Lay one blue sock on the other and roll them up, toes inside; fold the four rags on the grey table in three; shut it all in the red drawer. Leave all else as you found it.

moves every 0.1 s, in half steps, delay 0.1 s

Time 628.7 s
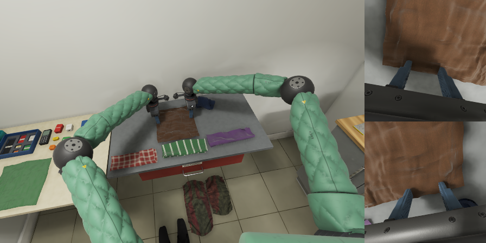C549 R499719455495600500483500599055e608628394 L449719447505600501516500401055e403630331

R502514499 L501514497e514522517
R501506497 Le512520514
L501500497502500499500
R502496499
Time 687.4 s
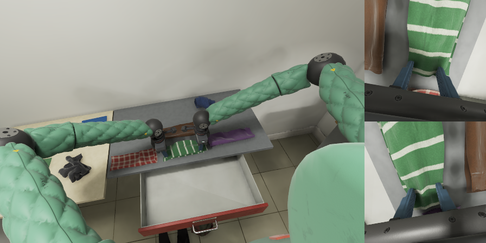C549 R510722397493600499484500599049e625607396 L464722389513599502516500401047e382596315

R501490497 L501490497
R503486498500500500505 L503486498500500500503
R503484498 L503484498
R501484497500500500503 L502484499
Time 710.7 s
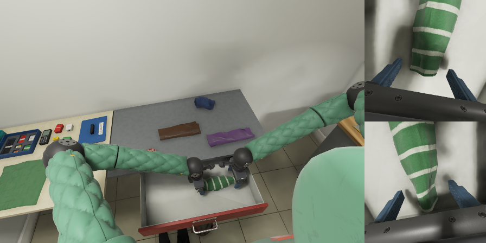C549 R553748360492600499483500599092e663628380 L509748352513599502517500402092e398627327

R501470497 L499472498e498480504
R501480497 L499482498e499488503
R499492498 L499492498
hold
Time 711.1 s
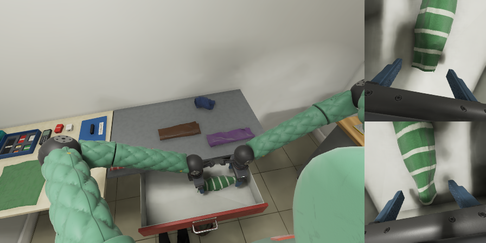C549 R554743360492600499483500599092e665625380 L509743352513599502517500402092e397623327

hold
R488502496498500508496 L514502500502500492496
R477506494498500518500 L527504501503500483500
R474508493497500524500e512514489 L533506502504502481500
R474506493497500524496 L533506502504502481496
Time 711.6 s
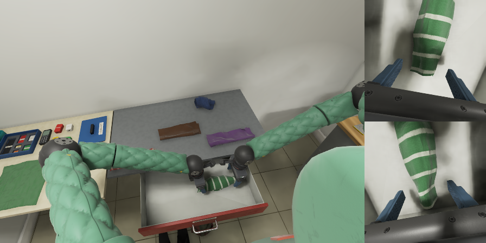C549 R551744359485599497483500599088e666626378 L512744353519598503517500402088e396625326

R474506493496500522500 L533506502504500481500
R474508493497500521496 L530508502502500482496
R482512495498500516500 L520512501502500489500e506522498
R492514496498500508496 L510514501503500493496e509514503
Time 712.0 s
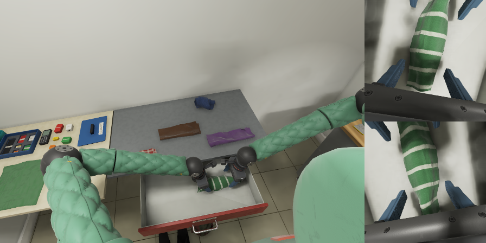C549 R545746359469595495483500599080e670630375 L519746354532594505516500401080e396631323

R496516498 L506516498
R496516498499500503496 L506516498501500497496
R496516498 L506516498501500497500
R498516497501500502500 L504516499501500497500
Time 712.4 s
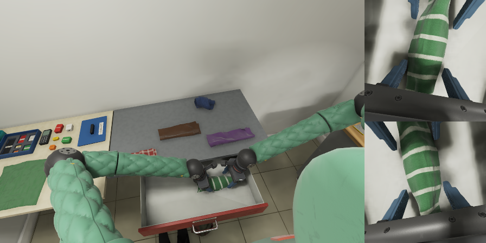C549 R544750358465593494483500599072e670633374 L521750354536593506517500401072e397634323

R501508497502500499500 L496508498500500500500
R507500500503500493500 L487502494499500506500
R510498501501500490500 L482498495499500510500
R511500498501500490500e483490514 L484498494499500510500
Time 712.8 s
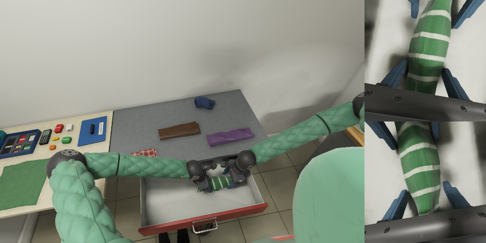C549 R545753359466594495483500599072e669634374 L520753354535594506516500401072e397636323

R509498499503500491500e483490514 L485500496498500508500
R510498501502500489500 L483500497498500508500
R512498499502500489500 L482498495499500510500
R512498499502500489500 L482496495499500510500
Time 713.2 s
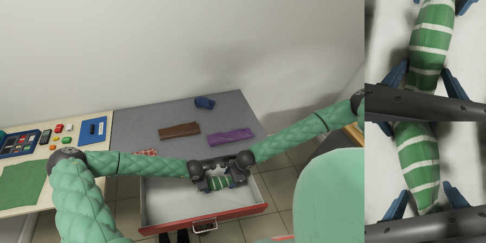C549 R547753359473596495483500599072e667633376 L517753354528596505516500401072e397634324

R512498499501500490500 L484498494498500508500
R510498501502500492500 L484498494498500508500e511490512
R510498501503500491500 L482498495498500508500e512486514
R509498499502500489500 L483498497498500508500e511488512
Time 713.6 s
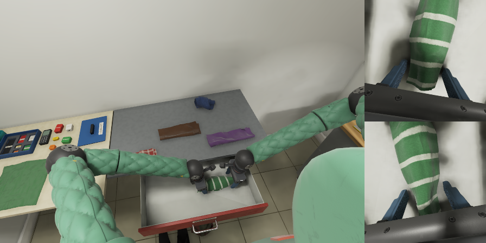C549 R550753359480598497483500599072e666632377 L513753353521598504516500401072e398632326

R509498499501500490500 L483498497499500510500
R510498501501500490500 L485498496499500510500
R513498501503500491500 L487498494498500508500
R513498498502500492500 L487500494499500506500
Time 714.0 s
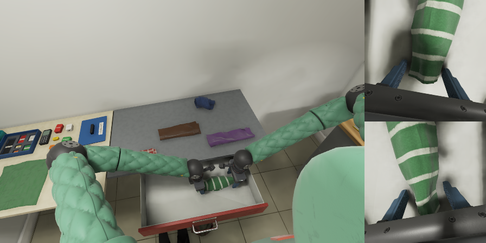C549 R552753360488599498483500599072e663631379 L510753353515599503517500401072e399629327

R513498498502500492500 L488500496499500503500
R513498501502500492500 L488498496499500503500
R513498501502500492500 L487498494499500506500
R512496499501500494500 L488496496499500506500
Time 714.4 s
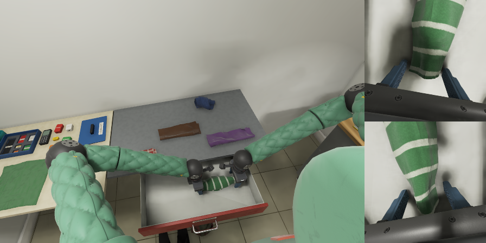C549 R555754360494600499483500599072e662630379 L507753352511599502517500401072e399629327

R506486498 L493486497
R501474497501500497500 L498476497
R496468498501500497496e494482509 L501470497500500500496
R497468499e496480508 L500468500
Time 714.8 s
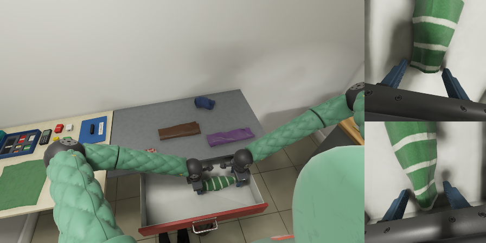C549 R557751360497600499483500599072e663628380 L506751352509600501517500401072e398626327

R499470498e501482504 L502468499
R498472497 L501472497500500500496
R496482498500500500496 L499482498
R499492498 L499492498500500500496
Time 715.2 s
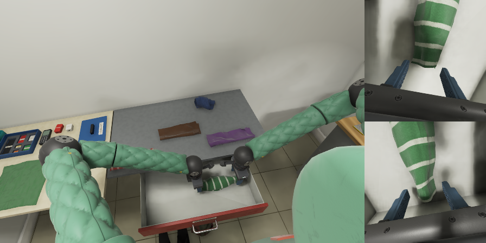C549 R556745360497600499483500599068e664624380 L506745352509600501517500401064e397622328

R499498498500500500496
L499498498500500500496
R499498498500500500496
hold
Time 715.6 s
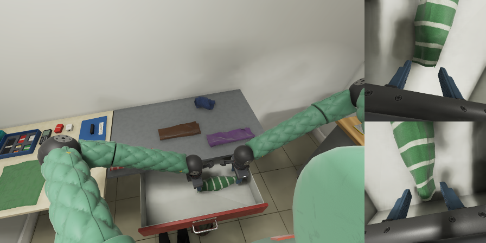C549 R556744360497600499483500599060e664624380 L506744352509600501517500401056e397622328

hold
R498498497501500502496 L503498498502500499496
L507500496
R497498495501500502496 L508502494500500500496
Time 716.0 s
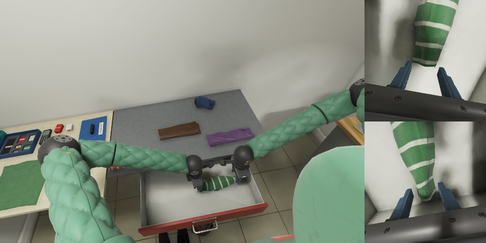C549 R556744360496600499483500599052e664624380 L506744352509600501517500401052e397622328

R497498495 L508500497
R497500495498500501496 L508500497501500502496
R498500497499500503500 L508500497
R498500497501500502496 L505500497502500499496
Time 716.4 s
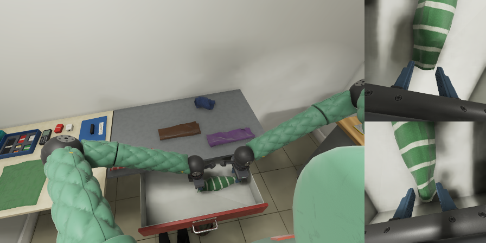C549 R556745360495600499483500599044e664625380 L508745351509600502517500401044e399623329

R501500497 L501502497
R499502498500500500496 L498502497500500500496
R499502498 L499502498e507498507
R499504498500500500496 L499506498500500500496
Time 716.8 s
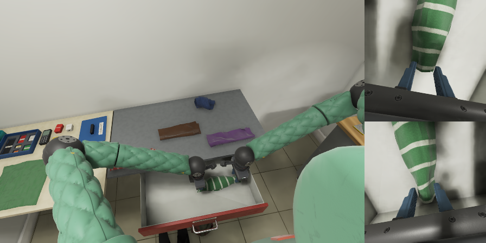C549 R556745360494600499483500599036e665625379 L509745351509600502517501401036e399624329

R501508497 L499510498
R501510497502500499496 L499510498500500500496
R499510498 L501510497
R499512498500500500496 L499510496500500500496
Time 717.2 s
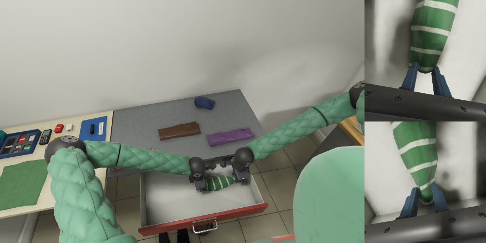C549 R556747360495600500483499599028e664627379 L509748351509600502517500401028e400625329

R499510498 L498510497
R499510498500500500496 L499510498500500500496
R499510498 L499510498
R501510497500500500496e489504505 L499510498502500499496
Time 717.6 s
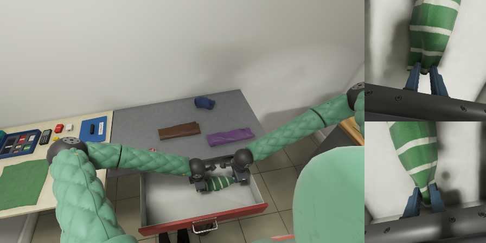C549 R556750360495600499483500599020e663629379 L509750351509600502517500401020e400627329

R499508498 L499510498
R499504498500500500496 L499506498500500500496
hold
R501500497502500499497 L499502498500500500496
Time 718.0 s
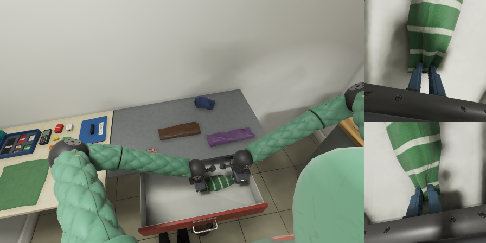C549 R556752360494600499483500599012e662629380 L509752351509600502517501401014e401629329

hold
R499498498
R499498498500500500512 L498502497500500500509
hold
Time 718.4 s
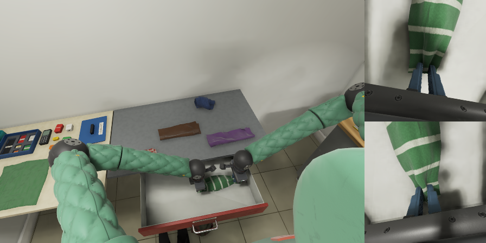C549 R556753360495600500483499599011e662629380 L509752351509600502517501401013e401629329

L498500497
hold
R499498498500500500512 L499498498500500500509
L501498497
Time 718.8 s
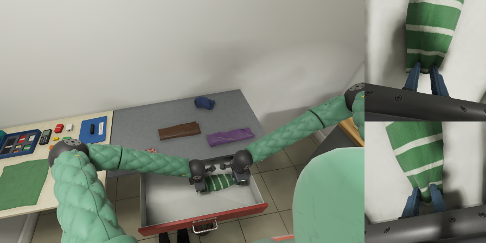C549 R556753360495600500483499599023e662629380 L509753351509600502517501401022e400629329

R499500498500500500511 L501500497500500500509
hold
L499500498
hold
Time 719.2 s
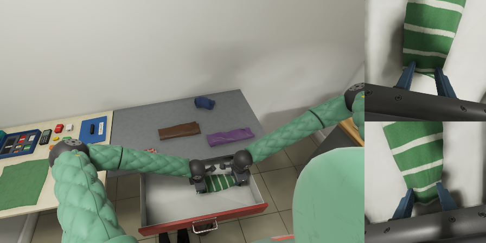C549 R556753360495600499483500599046e662630380 L509753351509600502517500401040e401629329

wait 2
R501500497
L499500498
R499500498
R498500497 L501500497
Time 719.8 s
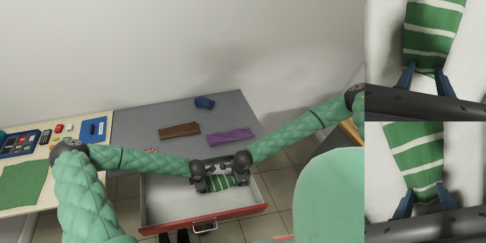C549 R556753360495600499483500599046e662630380 L509753351509600502517500401040e401629329

R498502497 L501500497
L499500498
R499500498500500500508 L499500498500500500503
hold
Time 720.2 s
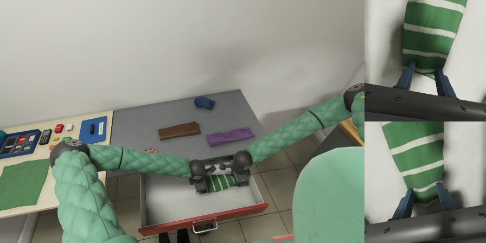C549 R556754360495600499483500599046e662630380 L509754351509600502517500401040e401630329

R499500498 L501502497
hold
R501500497502500499508 L498498497500500500503
hold
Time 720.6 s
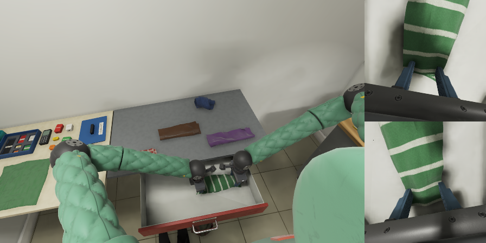C549 R556754360495600499483500599061e662630380 L509754351509600502517500401046e401630329

R499498498500500500500 L499500498
R499500498
hold
L499500498
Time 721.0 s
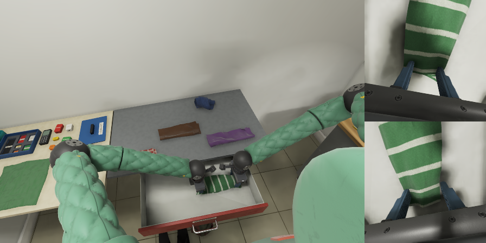C549 R556754360495600499483500599062e662631380 L509754351509600501517500401046e401630329

hold
hold
hold
hold
hold
hold
hold
hold
R499502498
R499500498
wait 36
R499496498500500500540 L499496498501500502540
R501490497500500500540 L499492498501500502540
R501486497503500501540 L499488498500500500540
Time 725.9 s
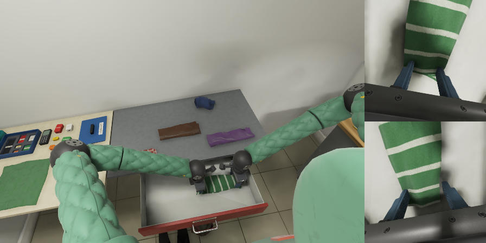C549 R556754360495600499483500599078e662630380 L509754351508600502517500401048e401630329

R499484498503500501463 L501486497500500500494
R499484498 L501484497
R499482498500500500460 L499482498502500499472
R499472498 L497472499
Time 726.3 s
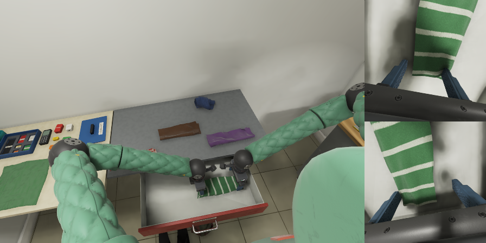C549 R556751360495600500483499599095e663629379 L509751351508600502517500401061e401628329

R496458498 L499460498500500500512
R493452497e503474505 L501452497e493470504
R495454496499500503503e503474505 L499452496501500497506e493468500
R495454496 L498454497
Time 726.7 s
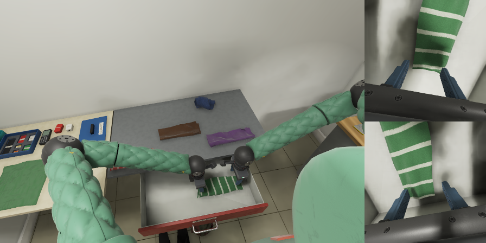C549 R555743360494600500483499599071e665625379 L509743351509600502517500401070e399624328

R495456496 L499458498
R496470498 L499472498
hold
hold
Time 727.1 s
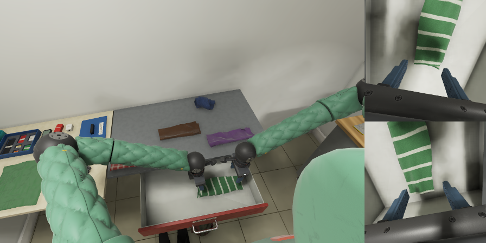C549 R554736359493600499483499599071e667621379 L509736351510599502517501401070e396618328

hold
hold
hold
R501478497500500500503 L503478498500500500503
R503460498500500500507 L504458499501500497507
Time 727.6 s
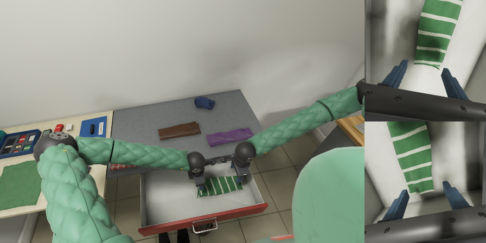C549 R554736359493600499483500599071e667621379 L509736351510599502517500401070e396618328

R506452498e511474498 L504452499
R504452499499500503504e512470497 L505454497500500500504
R504454499 L506452501500500500500
R504454499500500500504 L506452501499502498504e499472503
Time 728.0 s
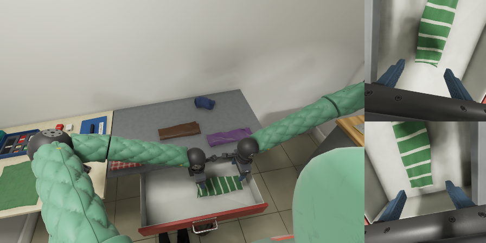C549 R555727359492600499484500599082e670615378 L510727351511599502517501401081e395613327

R503454498500500500500 L504454499e497468502
R505454504 L505456504501500497500e501476502
R513466523 L513468523e509482511
R519480543498500501504 L521480542500498500504
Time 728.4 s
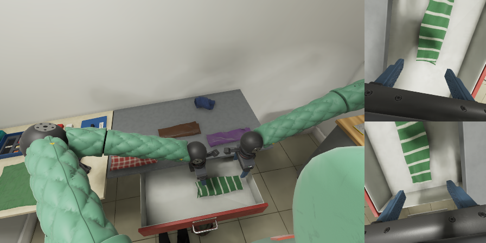C549 R557717360491600499484500599086e674610376 L511717352512599502516500401085e394606328

R523486552 L526486553500498500500
R524488554 L524486554
R521486553501498502500 L522486550
R519484554501498502504e513484491 L521486553502500499505
